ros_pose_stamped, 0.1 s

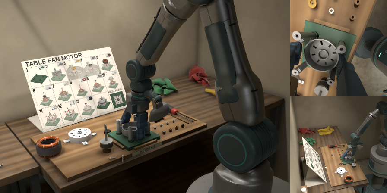R 441 57 45, 6 0 -100, -100 -4 -6, 90. Base. Camera -441 611 579, 78 -51 -35, -56 -83 -2
pose: {position: {x: 0.4410, y: 0.0573, z: 0.0451}, orientation: {x: -0.721, y: 0.692, z: -0.020, w: 0.023}}
gripper: {position: 0.0900}
base: {forward: 0.0000, left: 0.0000, turn_left: 0.000}

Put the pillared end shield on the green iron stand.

pose: {position: {x: 0.4413, y: 0.0570, z: 0.0538}, orientation: {x: -0.721, y: 0.692, z: -0.021, w: 0.023}}
base: {forward: -0.0001, left: -0.0001, turn_left: 0.000}
